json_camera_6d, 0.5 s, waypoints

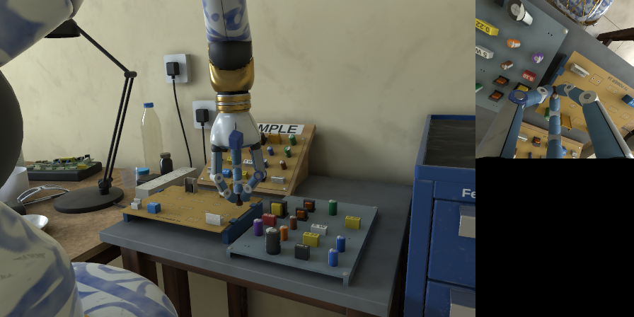R 1 63 647, 5 97 24, -88 -7 48, 8, tips 0 -12 146, 10 5 147, -11 6 147. Base. Camera 277, -5 -97 -24
{"arm": {"position": [0.001, 0.063, 0.647], "rotation": [-0.478, 0.232, -0.847, -0.877, -0.068, 0.476], "gripper": 0.008, "thumb": [0.000, -0.012, 0.146], "index": [0.010, 0.005, 0.147], "middle": [-0.011, 0.006, 0.147]}, "base": [0.000, 0.000, 0.000]}

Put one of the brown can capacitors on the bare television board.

{"arm": {"position": [-0.024, 0.070, 0.652], "rotation": [-0.478, 0.229, -0.848, -0.877, -0.072, 0.475], "gripper": 0.000, "thumb": [0.000, -0.003, 0.142], "index": [-0.002, -0.001, 0.140], "middle": [-0.001, 0.000, 0.140]}, "base": [0.000, 0.000, 0.000]}
